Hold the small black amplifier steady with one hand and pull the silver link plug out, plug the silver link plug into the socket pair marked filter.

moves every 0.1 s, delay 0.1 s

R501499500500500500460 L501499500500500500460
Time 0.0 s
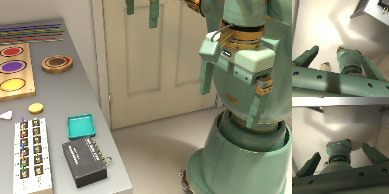C534 R497579457501600500447501585110e483540526 L537586363501600500446500584110e605553351

R498503495499499501460 L497503503499500503460
R493508487497497502460 L491508507496501507460
R488513478496495504460 L484513510494501510460
R484516471495494505460 L479517513493501513465
R483518466494493506476 L478519515492501515500
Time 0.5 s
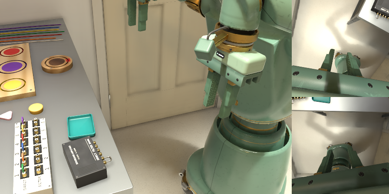C534 R493583450497600496442502582028e482542523 L532590366489599494447500585026e604556350

R482519465493493506500 L477520515491502516500
R482519466492493506500 L476519515491502517500
R482519466492492506500 L476519515491502517500
R483518466493492506500 L476519515491502516500
R483518466493493506500 L477519514492501516500
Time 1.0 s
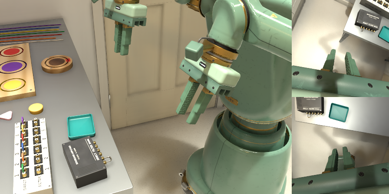C534 R483594431488598483431504573014e480549513 L519601374461589478450499586026e601565348

R483519466493493506500 L477519514492501517500
R482519465493493507500 L476519513491502517500
R483518465493493507500 L476519512491502516500
R483518465492492506500 L476519512491502516500
R483519466492492506500 L476519511491502516500
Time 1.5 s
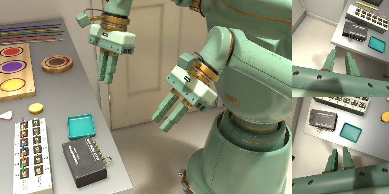C534 R473604413481593470422504562014e480557502 L506611381437570467452499588026e593576349

R483519466493493506500 L476519510491502516500
R484519466493493506500 L476519509491501517500
R484518466493492506500 L476520507491501517500
R484517469493493506500 L478519504492502515500
R486516472493494506500 L481517501493502514500
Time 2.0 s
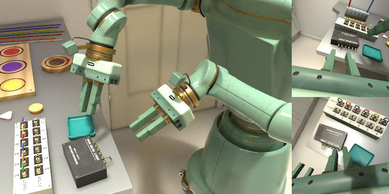C534 R464615394477587456414502550014e481568492 L493622386419542460455499589026e584592352

R490512477495495505500 L485513499494501511500
R493508484496497503500 L489509498495501508500
R496504491497498502500 L494505499497501505500
R498501497
hold
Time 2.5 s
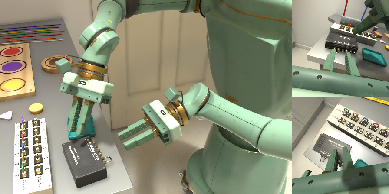C534 R459621385475582449410500545014e484575485 L487627385413526459457500590026e582601355

R501499500 L501500500
hold
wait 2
R501498501
hold
hold
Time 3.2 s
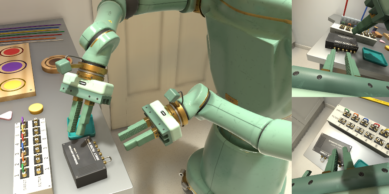C534 R459620385475582449410500544014e483575485 L487628385413526459457500590026e582601355

hold
R500505498
R499513495
R498516495
R498511496
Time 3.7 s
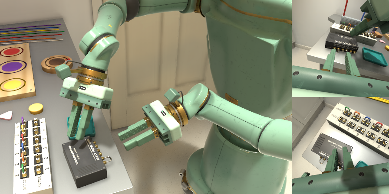C534 R459624384475582449410500545014e484577484 L487628385413526459457500590026e582601355

R499507498
R501505499
R501506500
R501506500
R500506500
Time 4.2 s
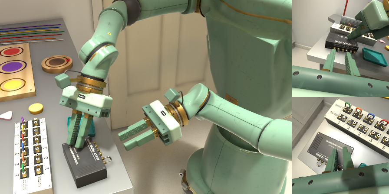C534 R458629383475582449410500545014e485580483 L487628385413526459457500590026e582601355

R501507500
R501508500
hold
hold
hold
L496504496e498498500
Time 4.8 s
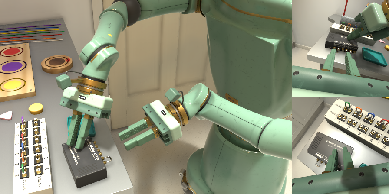C534 R458629383474581448410500545014e485580483 L487628385413526459457500590026e582601355

R500510500 L493508493e497498501
R500512500 L489511490e497500502
R500514500 L487513488500500500500e496501502
R501515500 L486513489e495501502
R501516500 L486510490
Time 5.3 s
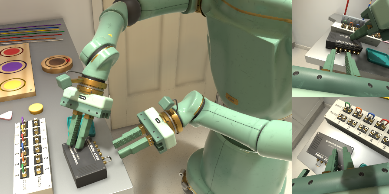C534 R458629383474581447410500545014e485581483 L483632381413526458457500590026e581601356

L489506492
L492504495
L495502497
hold
hold
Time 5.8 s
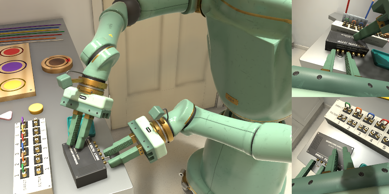C534 R458629383473580447410500545014e485581483 L478635378413526459457500590026e579601357

hold
hold
hold
L498501498
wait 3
L499501499500500500474
hold
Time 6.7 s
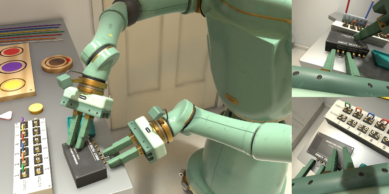C534 R458629383473580447410500545014e485581483 L478635378413526459457500590026e579601357

R500517500
hold
L500501500
L501501500
L503501501
L504501502
L506501503
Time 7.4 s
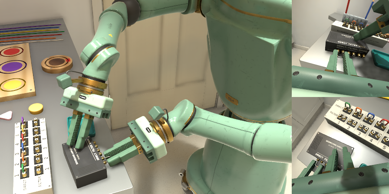C534 R458629383474580447410500545014e484581483 L478635378413525458457500590016e579601357

L508501504
L508501504
L504501503
L499502506e495500503
L494502512e489501506
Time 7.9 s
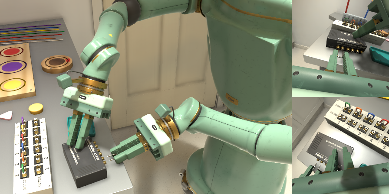C534 R458629383473580447410500545014e485581483 L482635381413526459457500590016e581602356

L491501514
L491501512
L493501507
L495502501
L496502499
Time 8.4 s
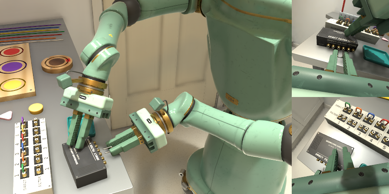C534 R458629383473580447410500545014e485581483 L478635387413526458457500590016e576604360

hold
hold
hold
L497501497
L495501496
L494501497
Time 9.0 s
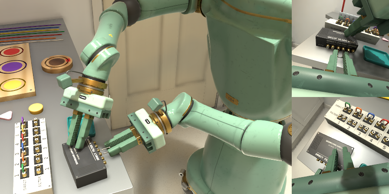C534 R458629383473580447410500545014e485581483 L477635386413526458457500590016e575604360

L495501497
L496501497
hold
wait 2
L495501497
L493501496
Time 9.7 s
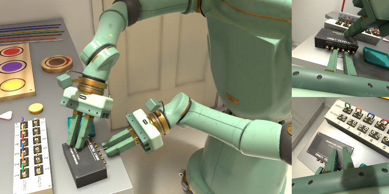C534 R458629383473580447410500545014e485581483 L476635386413526459457500590016e574604360

R501518500 L492501495
L491501495e496495501
L491501494
L490501494
hold
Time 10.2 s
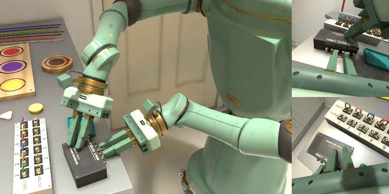C534 R459629383473580447410500545014e485581483 L474635385413526459457500590016e573602361

hold
L496501497
L498501498
hold
hold
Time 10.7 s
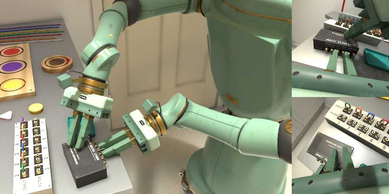C534 R458629383473580447410500545014e485581484 L474635385413526459457500590016e573603361

R500519500 L498501498500500500518
hold
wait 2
R500517500 L499502499
R500511500 L504501501
R501502501 L510499504
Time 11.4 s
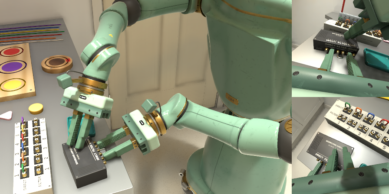C534 R458629383473580447410500545014e485581483 L474635385413526458457500590034e573603361

R501491502 L519493509e508500495
R503480505 L525485513e510498494
R507473513 L526479514e510497494
R510476521 L523477512e508497495
R510485522 L517481508e505497497
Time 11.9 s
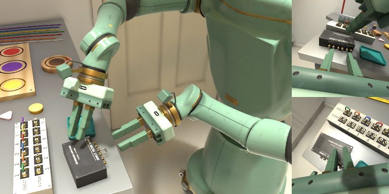C534 R460622385474582448410500545014e483575486 L484629389413526459457500590034e578603358

R509492518 L510485505
R505497510 L505492503
L502497501
hold
R501500500
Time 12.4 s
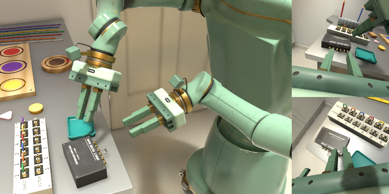C534 R463617393474582448410500545014e480571494 L489623392413526459457500590034e580601357

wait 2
L501500501
hold
L501500501
L501500501
hold
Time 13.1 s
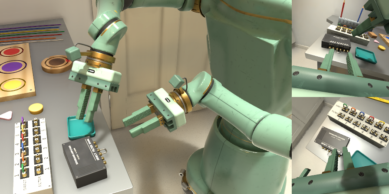C534 R463617393475582449410500544014e480571493 L490623392413526459457500590034e580602357

hold
hold
hold
hold
hold
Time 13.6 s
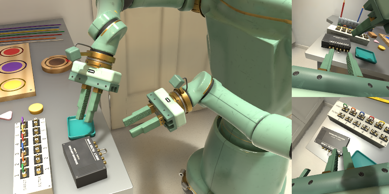C534 R463617393475582449410500544014e480571493 L490623392413526459457500590034e579602357

done
